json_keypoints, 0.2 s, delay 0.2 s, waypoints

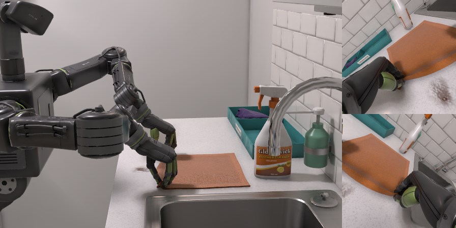R 433 -99 928, 8 7 -99, 100 -5 7, 0, tips 15 33 124, 20 49 125, 4 47 124, -13 46 122, -28 49 109. L 445 110 928, 7 -6 -100, -100 3 -7, 0, tips 16 -36 126, 21 -51 126, 3 -50 125, -12 -47 122, -28 -49 109. Base. Camera 385 -1323 1438, 6 97 -25, 100 -6 -2
{"right": {"points": [424.1, -107.3, 1047.6, 423.2, -98.6, 927.5, 443.1, -99.6, 928.9], "thumb": [14.9, 33.3, 123.9], "index": [19.8, 49.0, 125.1], "middle": [3.8, 47.4, 124.4], "ring": [-12.8, 46.5, 121.7], "little": [-27.8, 48.6, 109.3]}, "left": {"points": [437.5, 117.2, 1047.3, 435.4, 109.9, 927.1, 455.3, 109.3, 928.5], "thumb": [15.5, -35.6, 125.6], "index": [21.3, -50.8, 125.8], "middle": [3.5, -50.0, 125.4], "ring": [-12.5, -47.1, 122.0], "little": [-28.0, -48.8, 109.3]}, "base": [0.0, 0.0, 0.000]}

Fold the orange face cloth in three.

{"right": {"points": [389.9, -105.8, 1064.0, 389.2, -97.3, 943.9, 409.1, -98.3, 945.3], "thumb": [17.0, 50.5, 118.0], "index": [19.5, 39.1, 120.8], "middle": [4.8, 42.5, 122.5], "ring": [-12.9, 47.5, 121.6], "little": [-27.7, 48.5, 109.3]}, "left": {"points": [404.3, 118.7, 1062.7, 401.8, 111.5, 942.5, 421.8, 111.1, 943.8], "thumb": [17.2, -59.0, 116.6], "index": [20.1, -38.7, 120.8], "middle": [3.9, -45.0, 123.2], "ring": [-12.4, -47.8, 121.9], "little": [-27.9, -48.8, 109.3]}, "base": [-0.1, -0.6, 0.000]}
